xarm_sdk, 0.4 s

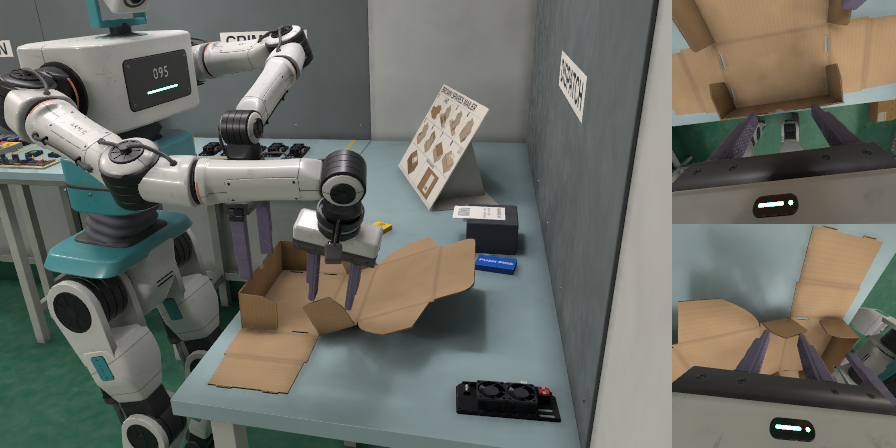R 564 -192 85, -24 31 -92, -97 -12 21, 52. L 376 -102 88, 0 0 -100, 11 -99 0, 100. Base. Camera 883 -972 564, -34 86 -38, 94 34 -5
right.set_servo_cartesian([563.7, -191.7, 85.2, 167.2, 19.2, -87.0])
right.set_gripper_position(345)
left.set_servo_cartesian([376.2, -101.8, 88.0, -180.0, -0.1, 6.6])
left.set_gripper_position(664)
base.move(0.0, 0.0, 0.0)

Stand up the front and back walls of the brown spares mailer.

right.set_servo_cartesian([533.3, -196.1, 87.0, 169.1, 19.5, -86.4])
left.set_servo_cartesian([380.6, -101.8, 74.1, -179.9, -0.2, 6.5])
base.move(0.1, 0.1, 0.0)
